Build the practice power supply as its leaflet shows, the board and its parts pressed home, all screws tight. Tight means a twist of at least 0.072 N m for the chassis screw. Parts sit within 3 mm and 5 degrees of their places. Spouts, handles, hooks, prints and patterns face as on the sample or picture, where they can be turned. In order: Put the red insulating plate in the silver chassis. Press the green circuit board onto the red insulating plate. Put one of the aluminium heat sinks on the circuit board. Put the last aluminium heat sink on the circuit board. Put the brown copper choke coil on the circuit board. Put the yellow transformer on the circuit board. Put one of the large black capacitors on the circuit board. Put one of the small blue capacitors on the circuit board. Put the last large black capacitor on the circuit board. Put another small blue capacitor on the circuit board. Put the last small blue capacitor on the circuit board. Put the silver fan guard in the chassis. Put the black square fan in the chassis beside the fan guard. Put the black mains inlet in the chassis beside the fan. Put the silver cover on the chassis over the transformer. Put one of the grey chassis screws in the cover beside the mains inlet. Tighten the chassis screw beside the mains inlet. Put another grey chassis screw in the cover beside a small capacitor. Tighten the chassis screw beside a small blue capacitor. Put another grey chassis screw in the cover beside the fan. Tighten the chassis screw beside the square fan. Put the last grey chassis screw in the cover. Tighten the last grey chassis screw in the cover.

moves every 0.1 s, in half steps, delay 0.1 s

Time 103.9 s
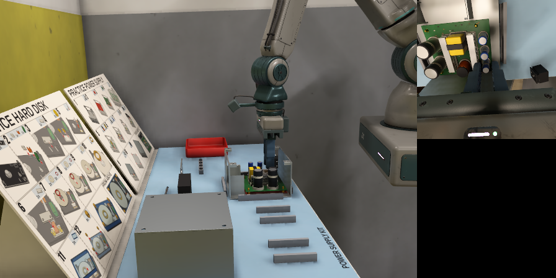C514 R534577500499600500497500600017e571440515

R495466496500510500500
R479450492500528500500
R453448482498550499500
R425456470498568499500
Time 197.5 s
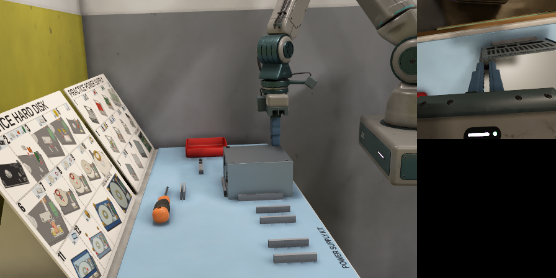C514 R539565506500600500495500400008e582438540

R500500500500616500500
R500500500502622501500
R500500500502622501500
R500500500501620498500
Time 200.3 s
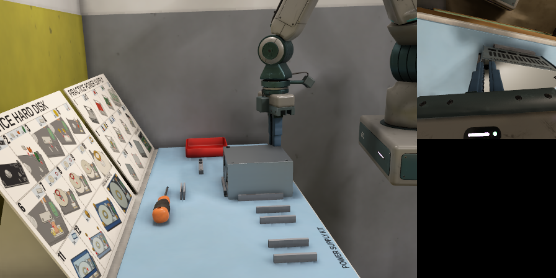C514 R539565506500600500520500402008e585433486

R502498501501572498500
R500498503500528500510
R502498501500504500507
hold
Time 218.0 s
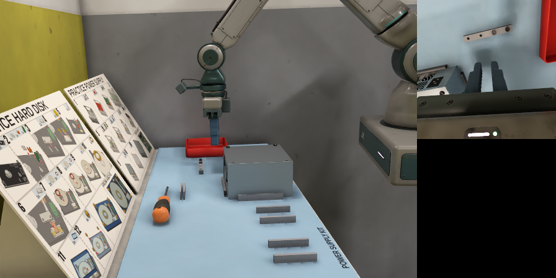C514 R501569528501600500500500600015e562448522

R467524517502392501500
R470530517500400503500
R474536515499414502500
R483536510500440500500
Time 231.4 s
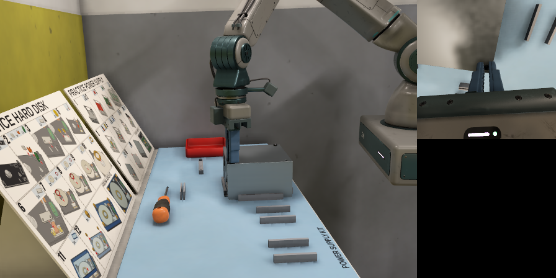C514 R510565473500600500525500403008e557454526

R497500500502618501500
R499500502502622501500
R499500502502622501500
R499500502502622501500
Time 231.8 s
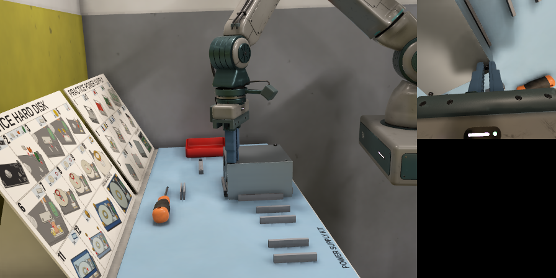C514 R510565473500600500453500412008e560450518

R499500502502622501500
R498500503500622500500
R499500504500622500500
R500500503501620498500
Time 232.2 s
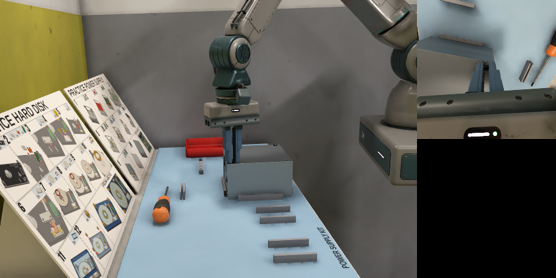C514 R510565472499600500402499480008e563446509

R500500503501620498500
R500500503501622498500
R500500503501622498500
R500500503501620498500
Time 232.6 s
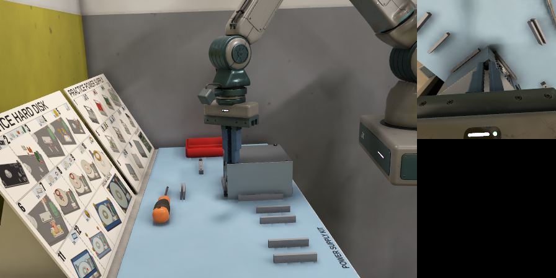C514 R510565472500600500421500562008e565444501

R502500504503620500500
R503500502503620500500
R502500501500620500500
R502500501500620500500
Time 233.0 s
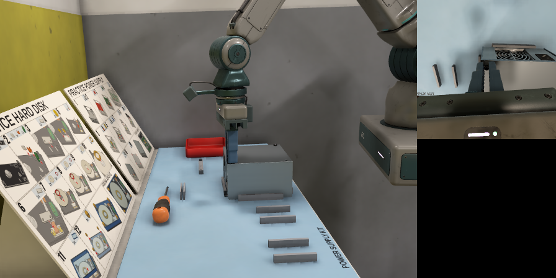C514 R510565473500600500496500600008e568443492

R502500501500620500500
R502500501501622498500
R502500501500622500500
R502500501500620500500
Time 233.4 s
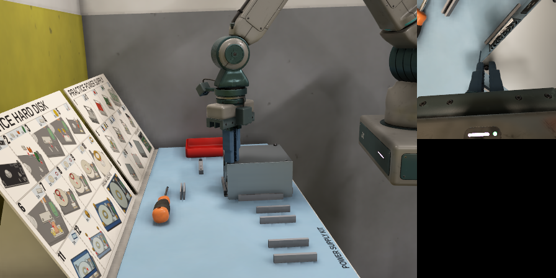C514 R510565473500600500566500575008e571443484

R500500500500620500500
R500500500500620500500
R500500500500620500500
R500500500500620500500
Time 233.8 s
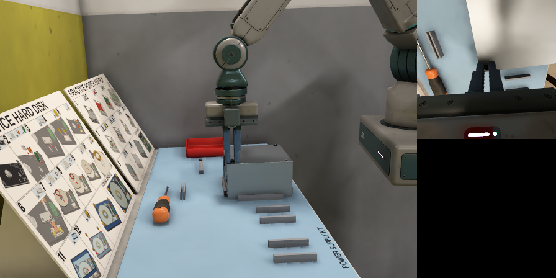C514 R510565473500600500599500487008e573445476

R500500500500620500500
R499498502502620501500
R497498500502620501500
R497500500502612501500
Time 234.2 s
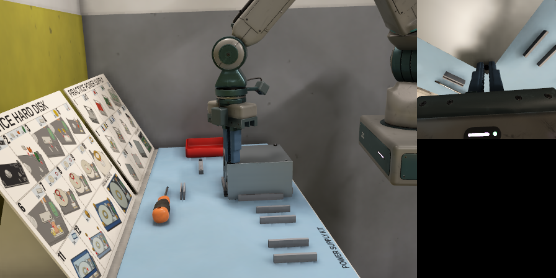C514 R510565473500600500554500416008e576447467

R497498500500572500500
R499498502500528500510
R499498502502504501507
hold
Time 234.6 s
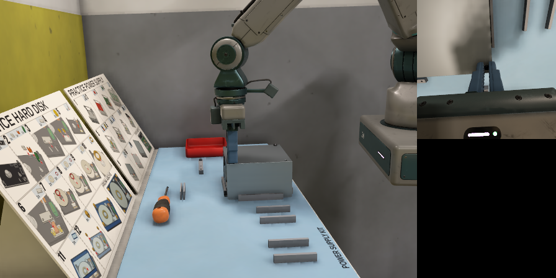C514 R510565473500600500503500400018e577450461

R500502500500500500500
R500502500500492500500
R502500501500452500500
R502500501500406500500
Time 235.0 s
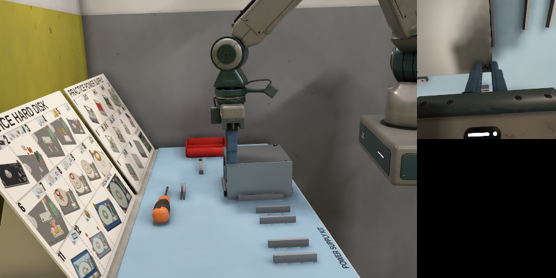C514 R510565473500600501505501400015e577450461

R499500502500384500500
R499500502500380500500
R501500498500380500500
R500498500500380500500
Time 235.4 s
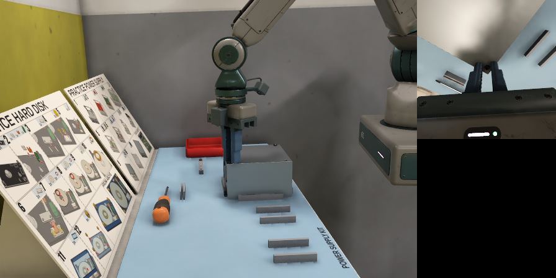C514 R510565473500600501571501430015e575446469

R500500500500380500500
R500500500500380500500
R500500500501380498500
R500498500501380498500
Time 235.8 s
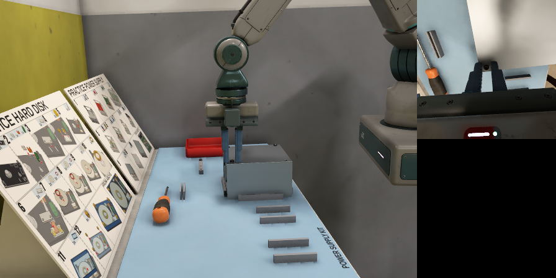C514 R510565473499600501600500509015e573444478

R500500500500380500500
R502500501498380499500
R500500500498380499500
R500500500500380500500
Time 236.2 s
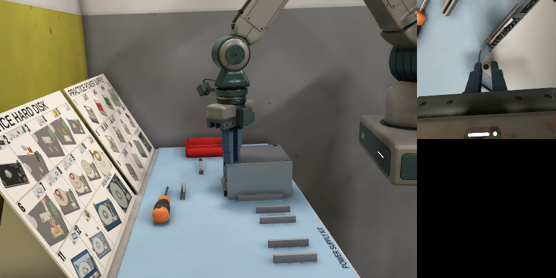C514 R510565473500600501558500582015e570443486

R500500500500380500500
R502500501500380500500
R499500502500380500500
R500500500500380500500
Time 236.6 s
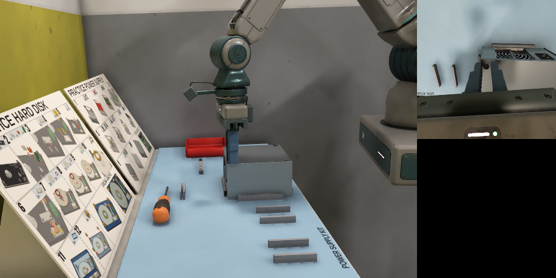C514 R510565473500600500475500597015e568443494

R500500500500380500500
R500500500500380500500
R500500500500380500500
R500500500500380500500
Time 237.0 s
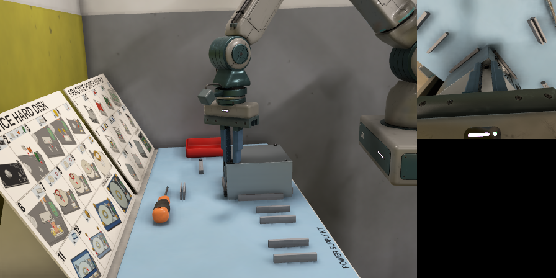C514 R510565473500600500410500544015e565444503

R502500501500382500500
R500500500500382500500
R500500500500380500500
R500500500500380500500
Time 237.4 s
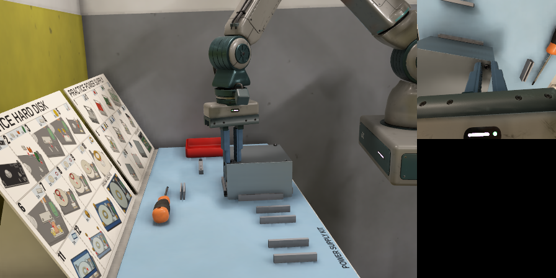C514 R510565473500600500408500461015e562447511

R502500501500380500500
R502500501500380500500
R500500500500380500500
R500500500498388499500
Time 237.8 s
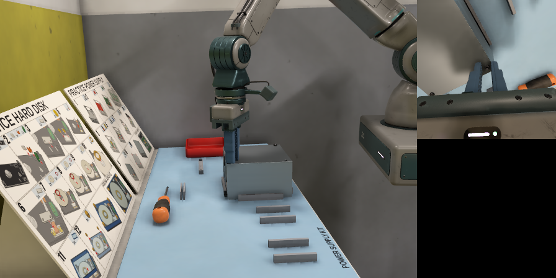C514 R510565473499600500471500404015e559451520

R500500500498428499500
R500500500500472500500
hold
R501500498500500500500
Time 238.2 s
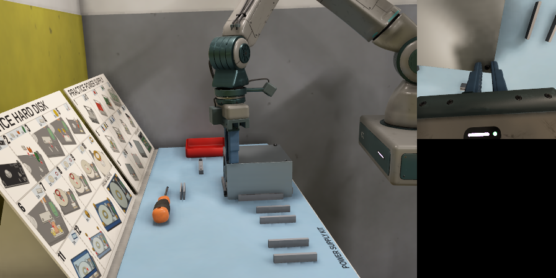C514 R509565473500600500524500403015e557454525

hold
hold
R500500500500500500485
R500500500499508502500
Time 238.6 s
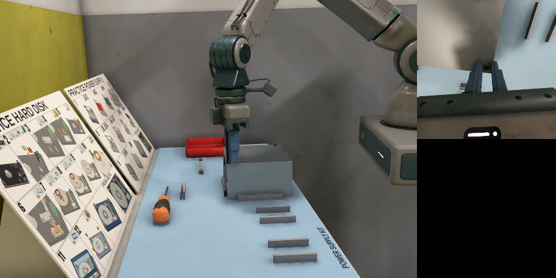C514 R510565473500600500524500403015e557454525

R500500500499548502500
R499500502500592500500
R499500502501616498500
R499500502501622498500
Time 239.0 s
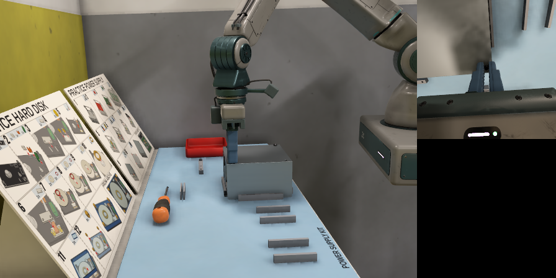C514 R510565473499600500491499400008e559452522

R499500502500622500500
R499500502502620501500
R499500502503620500500
R499500502501620498500
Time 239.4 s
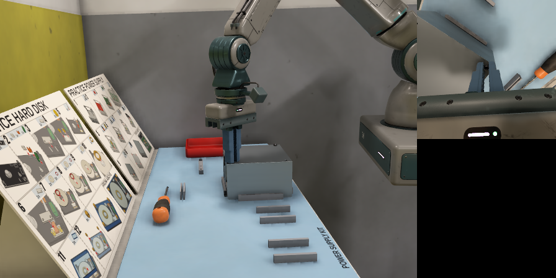C514 R510565473499600499418499442008e562447513

R500500503500620500500
R500502503500620500500
R500500503501620498500
R500500503501620498500
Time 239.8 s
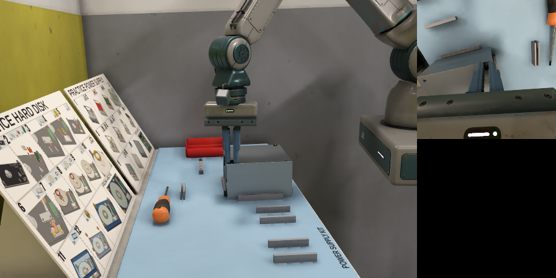C514 R509565472499600499403500525008e564445505

R500500503501620498500
R500500503501620498500
R500500503501620498500
R502500501502620501500
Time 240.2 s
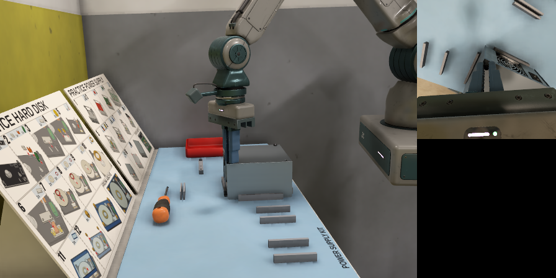C514 R509565473500600500456500590008e567443496

R502500501502620501500
R502500501500620500500
R502500501500620497500
R502500501500620500500
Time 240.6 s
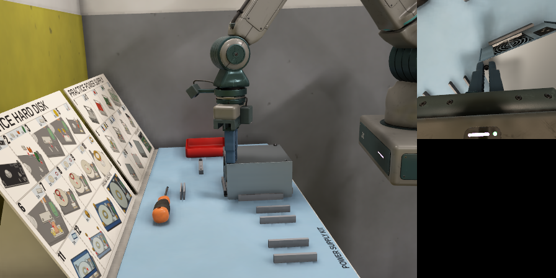C514 R509565473499600500540500592008e570443488

R502500501500620500500
R502500501500620500500
R500500500500620500500
R500500500500620500500
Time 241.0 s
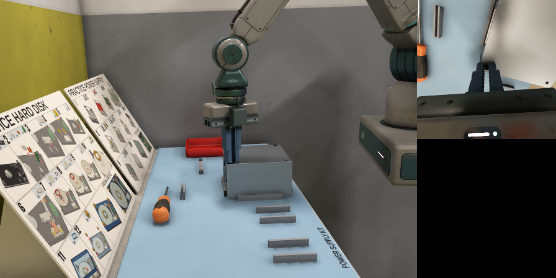C514 R510565473500600500596500529008e572444480

R500500500500620500500
R500500500500620500500
R500500500500620500500
R500500500500620500500
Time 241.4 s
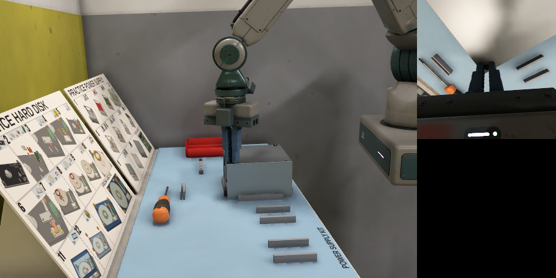C514 R510565473500600500584500446008e574446471

R500500500500620500500
R499500502500612500500
R499500502500572500500
R499500502501528498510
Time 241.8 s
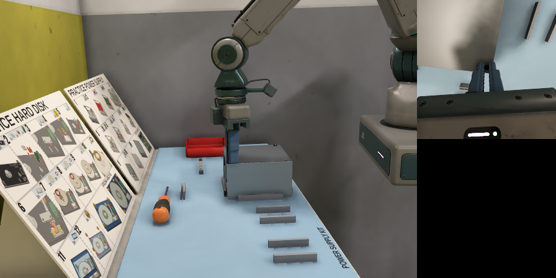C514 R510565473500600500515500401008e577449462

R499500502501504498507
hold
hold
R500500500502492501500
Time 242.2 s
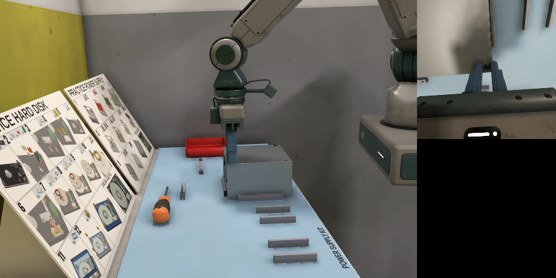C514 R510565473501600501502500400015e577450461

R500500500500452500500
R500500500500408500500
R500500503499384502500
R502500501500380500500
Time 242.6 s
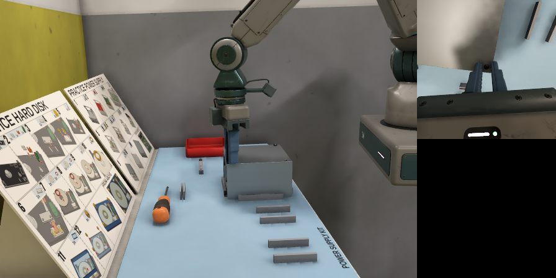C514 R510566473501600501535501406015e576449464

R501500498500380500500
R498498499500382500500
R499500502500382500500
R499500502500380500500
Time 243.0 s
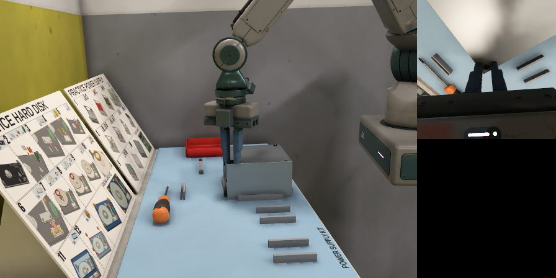C514 R510566473500600501594500465015e574445473

R500500500498380499500
R500500500498382499500
R500500500500382500500
R500498500500382500500
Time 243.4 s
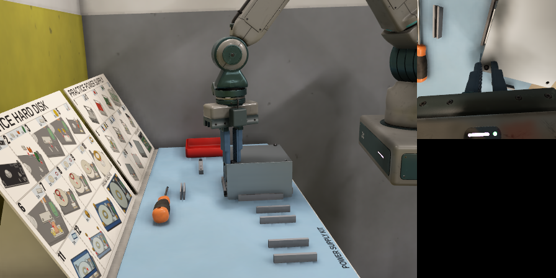C514 R510566473500600500588500548015e571444482

R502498501500380500500
R502500501500380500500
R500502500500382500500
R500500500500382500500
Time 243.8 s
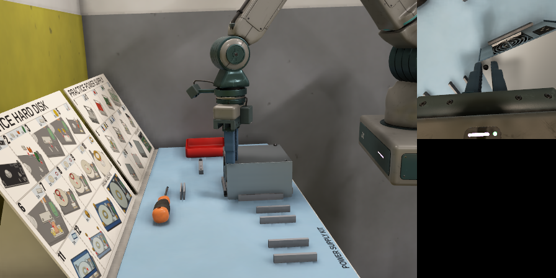C514 R510565473500600500520500598015e569443490

R500500500500382500500
R502500501500380500500
R500500500500380500500
R500500500500382500500
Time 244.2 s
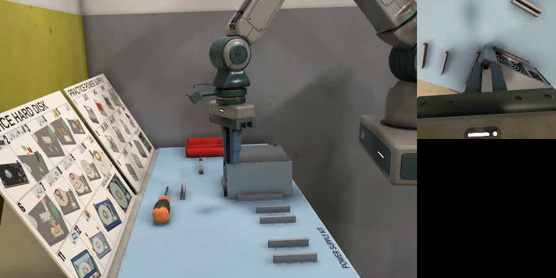C514 R510565473500600500439500580015e566444498

R500500500500382500500
R500500500500380500500
R500500500500380500500
R500500500500382500500
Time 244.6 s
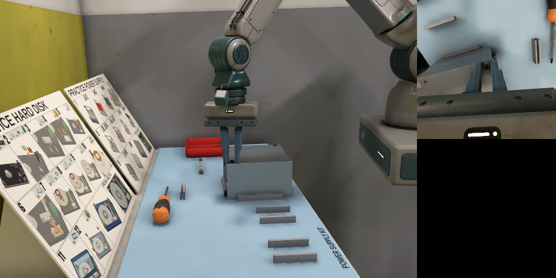C514 R509565473500600500400500506015e564445506

R503500500500382500500
R500500500500382500500
R500500500500380500500
R500500500500380500500
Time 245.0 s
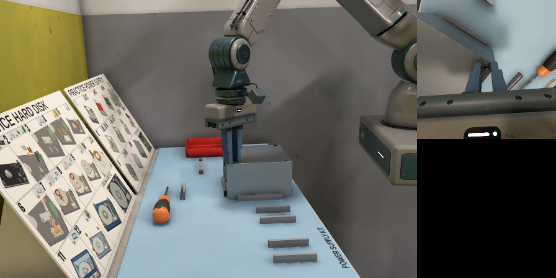C514 R509565473500600500430500429015e561448515

R502500501500380500500
R502500501500390500500
R500500500498430499500
R498500499498472499500
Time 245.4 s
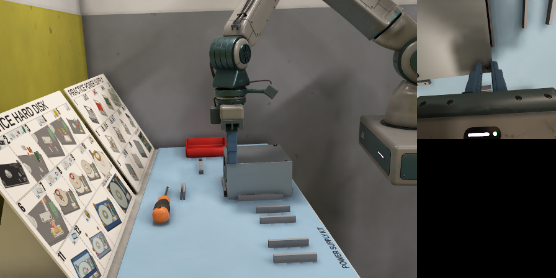C514 R510565473499600500506500400015e558453523

hold
hold
R500500500500502503486
R500500500500508503500
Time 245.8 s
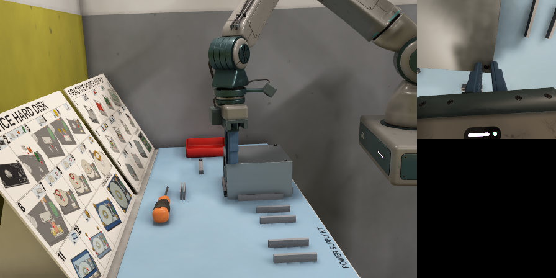C514 R509565473500600500519500402015e557454525

R500500500500546500500
R500500500500590500500
R500502500500612500500
R500500500500614500500
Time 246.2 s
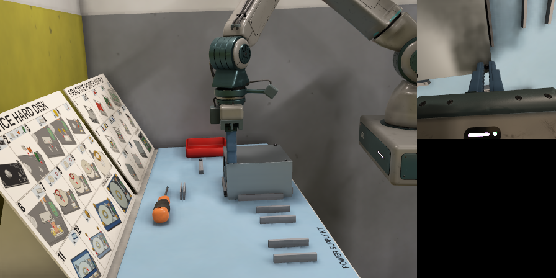C514 R509565473499600500487500401008e559451521

R500500500500614497500
R500500500501616498500
R500500500500616500500
R500500500500616500500
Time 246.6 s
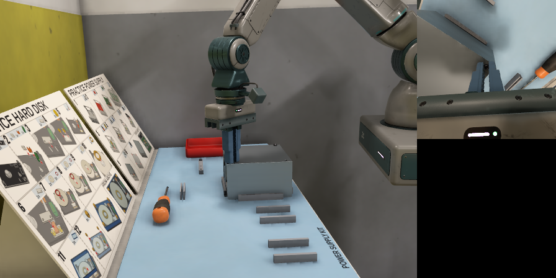C514 R509565473500600500418500443008e561448513

R500500500500614500500
R500500500500614500500
R500500500500616500500
R500500500500616500500
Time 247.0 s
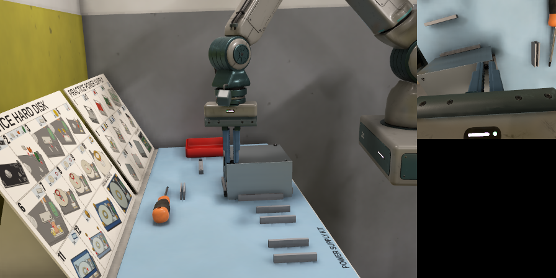C514 R510565473500600500402500522008e564445505

R500500500500614500500
R500500500500614500500
R500500500500616500500
R500500500500616500500
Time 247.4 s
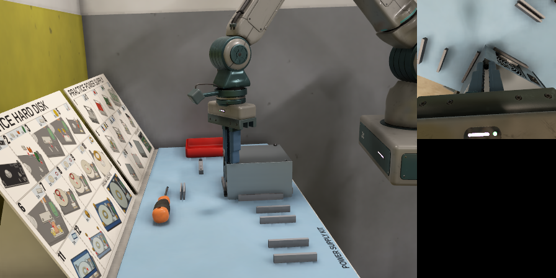C514 R510565473500600500450500587008e567443496

R500500500500614500500
R500500500500614500500
R499500502500614500500
R499500502500616500500
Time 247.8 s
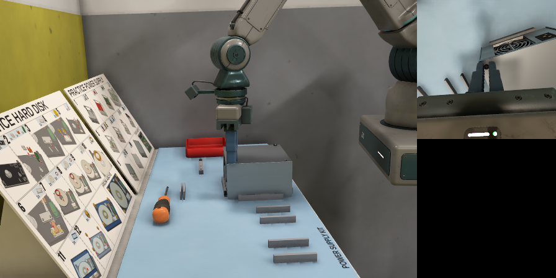C514 R510565473500600500530500595008e569443488

R499500502500616500500
R499500502500614500500
R499500502500614500500
R499500502500614500500
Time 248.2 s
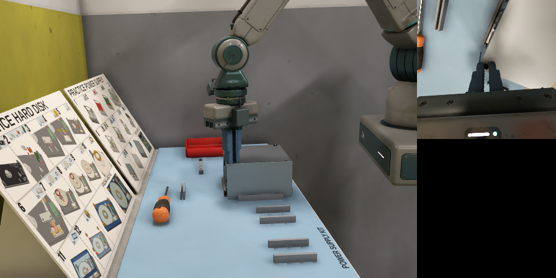C514 R510566473500600500591500542008e571444481

R500500500500616500500
R500500500500616500500
R499500502500614500500
R499500502501614498500
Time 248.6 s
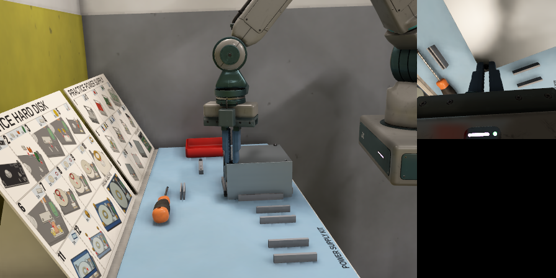C514 R510566473500600500592500461008e574446473

R499500502503610500500
R499500502502604501500
R499500502502586501500
R502500501500566500500
